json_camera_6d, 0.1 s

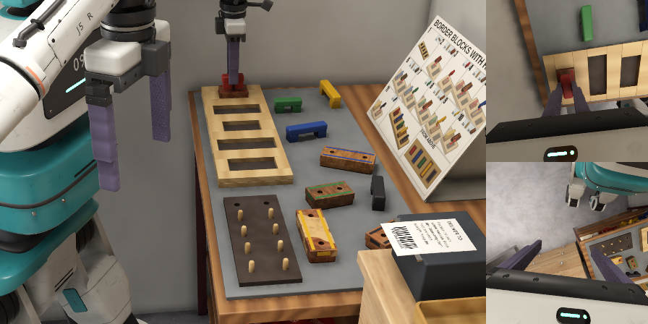R -139 -10 883, -2 86 50, 36 -46 81, 128. L -27 -222 1757, -2 86 50, 13 50 -85, 24. Base. Camera 1591, 2 -87 -50
{"right": {"position": [-0.139, -0.010, 0.883], "rotation": [-0.932, -0.196, 0.305, 0.362, -0.463, 0.809], "gripper": 0.128}, "left": {"position": [-0.027, -0.222, 1.757], "rotation": [0.991, -0.051, 0.121, 0.130, 0.502, -0.855], "gripper": 0.024}, "base": [0.000, 0.000, 0.000]}

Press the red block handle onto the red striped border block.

{"right": {"position": [-0.139, -0.009, 0.883], "rotation": [-0.932, -0.196, 0.305, 0.362, -0.463, 0.809], "gripper": 0.128}, "left": {"position": [-0.027, -0.218, 1.759], "rotation": [0.991, -0.051, 0.121, 0.130, 0.502, -0.855], "gripper": 0.014}, "base": [0.000, 0.000, 0.000]}
